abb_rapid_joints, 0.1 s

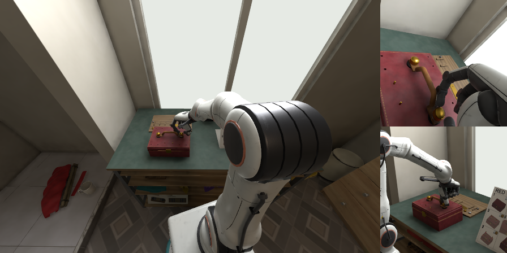R joints 9 1 124 36 32 -72, 585 8 124, 3 3 -100, 94 34 4, 0, tips 9 51 154, 40 80 156, 9 63 99, -14 59 88, -31 58 80. Torso joints 496. Base. Camera 21 131 709, 70 -22 -68, -30 -95 0
MoveAbsJ [9.2,0.5,123.9,35.9,31.7,-71.8], vmax, fine, tool0;
g_MoveTo 0.0;
Set_thumb [8.8,51.3,154.4];
Set_index [40.0,80.0,156.3];
Set_middle [9.3,63.4,98.5];
Set_ring [-14.2,58.9,88.1];
Set_little [-31.0,57.9,79.5];
Set_torso [495.8];
Set_base [0.0,0.0,0.0];

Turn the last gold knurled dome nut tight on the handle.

MoveAbsJ [9.1,0.5,124.1,35.9,31.6,-72.0], vmax, fine, tool0;
Set_thumb [14.5,56.9,153.3];
Set_index [36.2,74.8,155.0];
Set_middle [9.3,63.4,98.2];
Set_ring [-14.3,58.9,87.8];
Set_little [-30.3,58.0,79.1];
Set_base [-0.1,0.1,0.0];
